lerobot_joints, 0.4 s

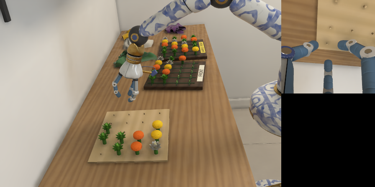R joints -3 47 -14 75 21 43 -87, 699 -42 100, 30 4 -95, 34 93 15, 43, tips 0 -29 147, 25 14 147, -25 15 146. Torso joints 512. Base. Camera 469 1045 663, 14 -88 -45, -99 -10 -11
{"j1.pos": -2.8, "j2.pos": 47.5, "j3.pos": -13.6, "j4.pos": 74.7, "j5.pos": 20.5, "j6.pos": 42.7, "j7.pos": -87.0, "grip.pos": 30, "thumb_x.pos": 0.0, "thumb_y.pos": -29.2, "thumb_z.pos": 146.8, "index_x.pos": 25.4, "index_y.pos": 14.5, "index_z.pos": 146.8, "middle_x.pos": -25.5, "middle_y.pos": 14.9, "middle_z.pos": 146.5, "t1.pos": 512.3, "forward.pos": 0.0, "left.pos": 0.0, "turn_left.pos": 0.0}

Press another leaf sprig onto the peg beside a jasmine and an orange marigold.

{"j1.pos": -10.7, "j2.pos": 54.7, "j3.pos": -14.5, "j4.pos": 62.1, "j5.pos": 18.4, "j6.pos": 45.9, "j7.pos": -76.1, "grip.pos": 30, "thumb_x.pos": 0.0, "thumb_y.pos": -29.2, "thumb_z.pos": 146.9, "index_x.pos": 25.3, "index_y.pos": 14.5, "index_z.pos": 146.8, "middle_x.pos": -25.1, "middle_y.pos": 14.9, "middle_z.pos": 146.6, "t1.pos": 512.2, "forward.pos": 0.1, "left.pos": 0.2, "turn_left.pos": 0.0}
